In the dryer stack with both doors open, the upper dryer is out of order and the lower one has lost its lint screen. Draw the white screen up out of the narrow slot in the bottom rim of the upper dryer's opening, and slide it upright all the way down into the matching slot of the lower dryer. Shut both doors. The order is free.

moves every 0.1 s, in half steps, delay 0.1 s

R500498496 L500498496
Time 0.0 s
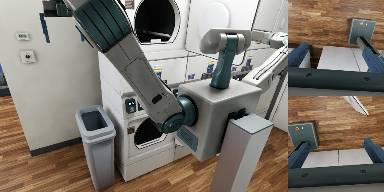C524 R671577578500600500587500549110e708531496 L431523419500600500587500549110e482502353

R496508496502498504500
R490526497505494512500
R476554502508490521500
R461582507511486529500
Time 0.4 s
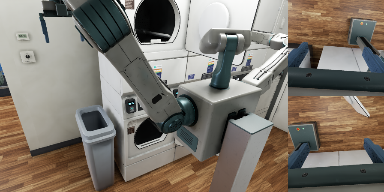C524 R670579578497600501587502550110e709532496 L431523419500600500587500549110e482502353

R445602513513484537500 L504498498
R430610520516482541500
R416608523518484543500
R404602527520484544500
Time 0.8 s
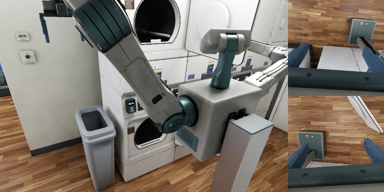C524 R662595581478597507581514558110e718551499 L431523419500600500587500549110e482502353

R392594528520486544500
R382584528522488546500
R378574527522490544500
R372564527524492544500
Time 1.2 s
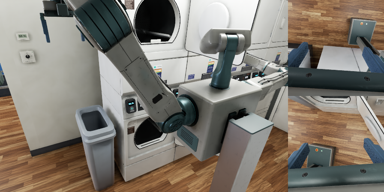C524 R646610585455588514571526565110e721578504 L431523420500600500587500549110e482502353

R368552526526492546500
R362542528526494546500
R358530529528496544500
R352518529528498544500
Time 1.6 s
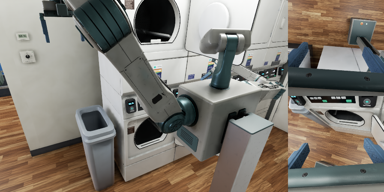C524 R625619589434572522561533572110e716603509 L431523419500600500587500549110e482502353

R350502527530500542500
R348488525530502540500
R352472525531504535500
R354458525533504533500
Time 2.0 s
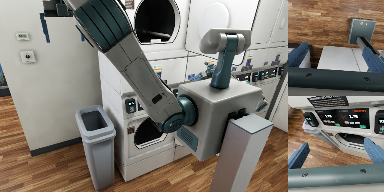C524 R599619594419550532552535578110e695635516 L431523420500600500587500549110e482502353

R360442526535506529500
R368430526534508525500
R376416525534512521500
R384404526534514517500
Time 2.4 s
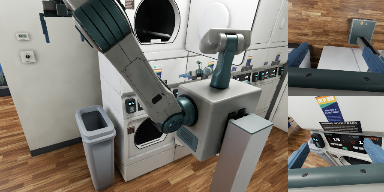C524 R580612598415533541550529581110e676648520 L431523419500600500587500549110e482502353

R394394525531516513500
R404386527531518509500
R414378528529520506500
R422374529524522502500
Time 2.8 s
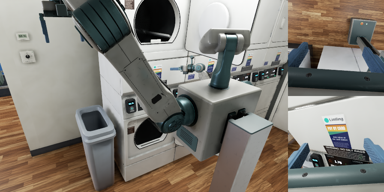C524 R563596602417519552555519581110e650654526 L431523419500600500587500549110e482502353

R432370528520524498500
R440366527518528494500
R446364527513530493500
R452362524509530491500
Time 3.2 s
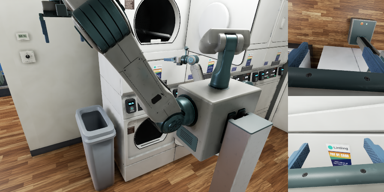C524 R551574608426513566567508574110e618644534 L431523419500600500587500549110e482502353

R454362522503532490500
R455362518497532486500
R453370512493532485500
R450382504488530483500
